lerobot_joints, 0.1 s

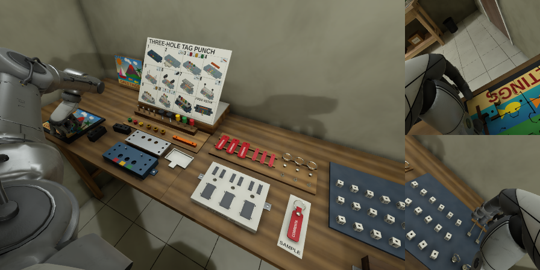R joints 48 116 -52 118 -79 42 -165, 479 -427 1049, 0 0 -100, 99 14 0, 104, tips 9 -10 133, 25 112 135, 7 113 135, -11 113 131. L joints 72 82 -116 53 114 -92 160, 380 820 868, -2 6 -100, 100 5 -1, 21, tips 15 -25 123, 18 -74 124, 7 -49 68, -11 -47 60. Torso joints 679. Base. Head 28 42. Camera 128 40 1384, 66 35 -67, 47 -88 0
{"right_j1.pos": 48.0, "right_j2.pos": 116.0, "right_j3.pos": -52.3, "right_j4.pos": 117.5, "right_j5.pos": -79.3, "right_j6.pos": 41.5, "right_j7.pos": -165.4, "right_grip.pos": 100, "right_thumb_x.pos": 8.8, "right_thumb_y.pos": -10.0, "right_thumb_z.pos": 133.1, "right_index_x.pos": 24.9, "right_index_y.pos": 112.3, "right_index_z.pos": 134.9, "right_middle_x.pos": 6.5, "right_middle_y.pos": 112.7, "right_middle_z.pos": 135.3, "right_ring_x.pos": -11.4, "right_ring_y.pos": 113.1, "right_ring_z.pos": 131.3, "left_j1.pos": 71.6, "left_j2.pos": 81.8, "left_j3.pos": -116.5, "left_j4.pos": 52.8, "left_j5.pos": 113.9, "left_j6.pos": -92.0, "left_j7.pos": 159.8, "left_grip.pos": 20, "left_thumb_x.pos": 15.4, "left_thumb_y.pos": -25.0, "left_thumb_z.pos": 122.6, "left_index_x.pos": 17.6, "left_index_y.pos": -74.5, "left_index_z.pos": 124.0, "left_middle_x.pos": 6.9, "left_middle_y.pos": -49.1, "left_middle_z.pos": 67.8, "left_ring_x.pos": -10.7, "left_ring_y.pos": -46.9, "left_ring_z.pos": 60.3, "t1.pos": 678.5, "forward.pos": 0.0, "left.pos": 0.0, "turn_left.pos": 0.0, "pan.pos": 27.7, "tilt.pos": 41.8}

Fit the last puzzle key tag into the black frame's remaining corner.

{"right_j1.pos": 48.0, "right_j2.pos": 116.1, "right_j3.pos": -52.3, "right_j4.pos": 117.6, "right_j5.pos": -79.3, "right_j6.pos": 41.5, "right_j7.pos": -165.4, "right_grip.pos": 100, "right_thumb_x.pos": 8.8, "right_thumb_y.pos": -9.9, "right_thumb_z.pos": 133.1, "right_index_x.pos": 24.9, "right_index_y.pos": 112.2, "right_index_z.pos": 134.9, "right_middle_x.pos": 6.5, "right_middle_y.pos": 112.7, "right_middle_z.pos": 135.4, "right_ring_x.pos": -11.4, "right_ring_y.pos": 113.0, "right_ring_z.pos": 131.4, "left_j1.pos": 71.7, "left_j2.pos": 82.1, "left_j3.pos": -116.6, "left_j4.pos": 53.6, "left_j5.pos": 113.8, "left_j6.pos": -91.5, "left_j7.pos": 161.0, "left_grip.pos": 5, "left_thumb_x.pos": 16.4, "left_thumb_y.pos": -35.0, "left_thumb_z.pos": 119.8, "left_index_x.pos": 19.0, "left_index_y.pos": -63.9, "left_index_z.pos": 120.2, "left_middle_x.pos": 6.9, "left_middle_y.pos": -48.7, "left_middle_z.pos": 68.6, "left_ring_x.pos": -10.7, "left_ring_y.pos": -47.0, "left_ring_z.pos": 60.2, "t1.pos": 678.5, "forward.pos": -0.1, "left.pos": 0.2, "turn_left.pos": 0.0, "pan.pos": 27.7, "tilt.pos": 41.8}
